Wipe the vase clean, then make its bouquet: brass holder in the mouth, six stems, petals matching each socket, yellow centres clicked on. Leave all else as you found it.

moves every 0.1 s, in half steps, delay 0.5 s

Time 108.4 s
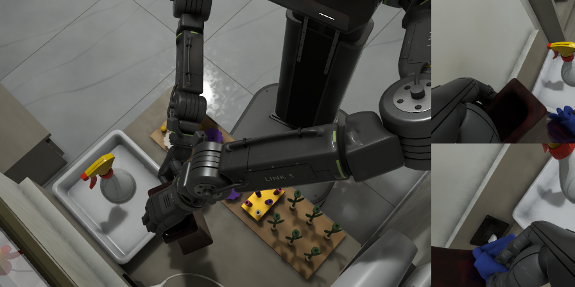C568 R468749315536508407420554474008t511526606i517547607m502547607r489539603l476540592e475732437 L472709297508600501596492528055t514494604i517426605m503427606r489427603l477426592e560636307

R498494504500504502500 L498498504502494500500
R491484511502508504500 L492500502502484500500
R483474515504512506500 L486502501504474500500
R481466515506516508500 L482504501504468500500e472510507
R479460513507518510500e512504497 L480504501504464498500e472520505
R480458509507518510500e514504491 L480506501504462498500e472528503
R480456505507520510500e513504485 L480506499504460498500e470530506
R480454503507520510500 L478508499506458498500l499502501e468534506
R482452501507522512500 L478508499506456498500e462530510
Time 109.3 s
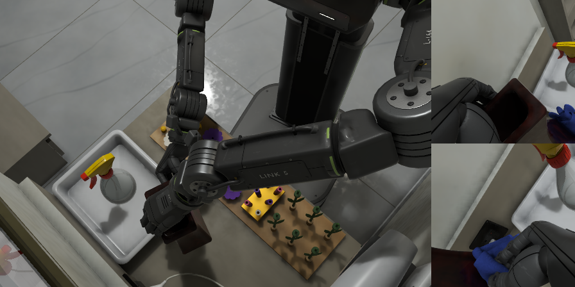C568 R466746317531511405418553479008t511526606i517547607m502547607r489539603l476540592e477732438 L470710297508600504592491538055t514494604i517426605m503427606r490427603l477426591e557636308

R482452499507522512500 L476508499504454500500e459526514
R482452499507522512500 L476508499504454500500e455520518
R484452497507522512500e512502459 L476508501504456500500e453516523
R486454495509522512500e496498458 L478506499504456498500
R486454493509520510500e490496454 L478508501504458498500l501501500
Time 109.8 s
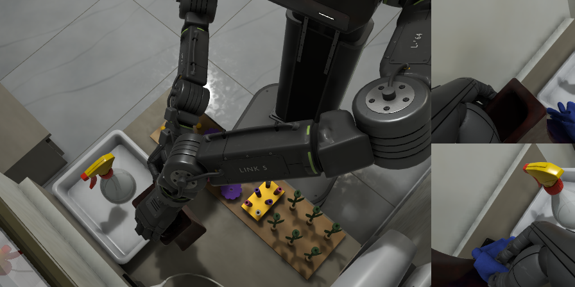C568 R461738317517517403412547493008t511526606i517547607m502547607r489539603l476540592e479733435 L465712297508599510578487562055t514494604i517426605m503427606r490427603l477426592e552641309

R485456489507520510500e493496452 L478506499504458498500
R487458487507518510500e501496450 L480506501504460498500e459534522
R489462485507518510500e507496448 L482504499504462498500e465542520
R491464480507518510500 L484506499504466500500e469550516
R499474478504514508500 L488504501504472500500
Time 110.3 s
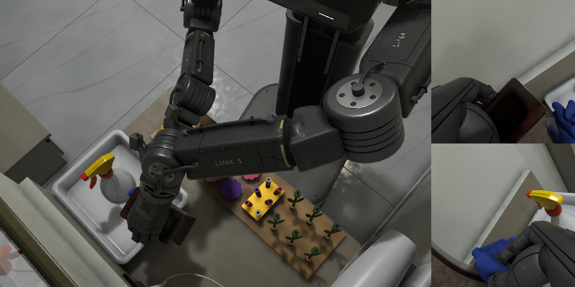C568 R457729317501523403409540509008t511526606i517547607m502547607r489539603l476540592e481733428 L460715296505599515554485582055t514494604i517426605m503427606r490427603l477426592e543644313

R511484477e526498457
R525492479e532502468
R539496484e535502476
R549498487
R555500487 Lt502459489l500504501
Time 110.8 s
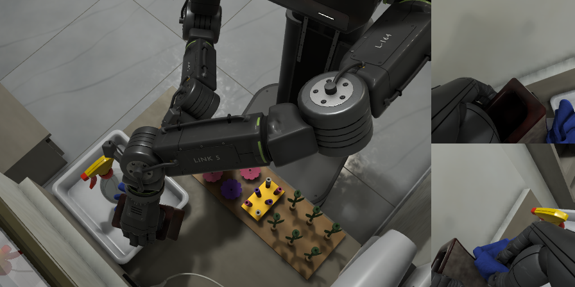C568 R453722313488527405409534522008t511526606i517547607m502547607r489539603l476540592e482732419 L455717296502598519532481593055t514494604i517426605m503427606r490427603l477426591e536651317

R536500492
R502500498
R476510505
R466530510e469500518
R475554511e467502526
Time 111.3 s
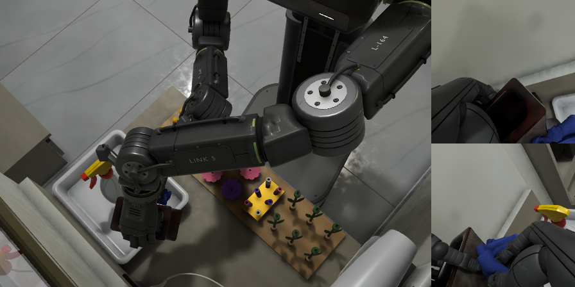C568 R460721310485528405409533524008t512526606i517547607m502547607r489539603l476540592e488733414 L455717296502598519528481594055t513494604i517425605m503426606r490426603l477425591e535652318

R489578513e478504531
R501594514e494506534
R509602518e504506536
R513602519e510504532
R513598523e510504530
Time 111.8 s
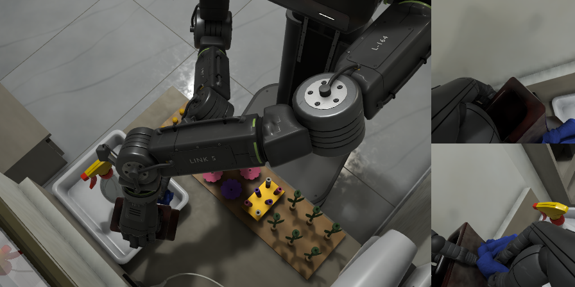C568 R458725311486528405409533523007t511526606i517547607m502547607r489539603l476540592e486733416 L455717296501598519528481594055t515493605i517425605m503426606r490426603l477426592e535652318

hold
R506514504
R501464490
R501428482
R499410480e492494462
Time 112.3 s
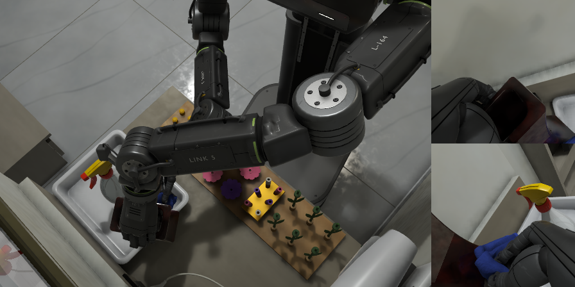C568 R458742313486527405409533523007t511526606i517547607m502547607r489539603l476540592e486734423 L455717296501598518528482594055t515493605i517425605m503426605r490426603l477427592e535652318

R499400480e490492456
R499400484e488492455
R499402486e492492454
Re494494466
R502484498
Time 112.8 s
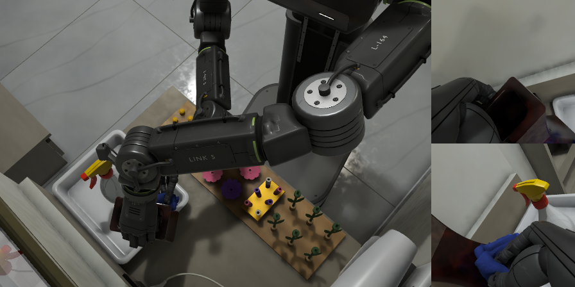C568 R459739313486528405409533523008t511526606i517547607m502547607r489539603l476540592e487734422 L455717296501598518528482594055t515493605i517425605m503426605r490426603l477427592e535652318

R504534504
R505568510e501504526
R503586512e502504530
R503594516e502504532
R503594520e504504532
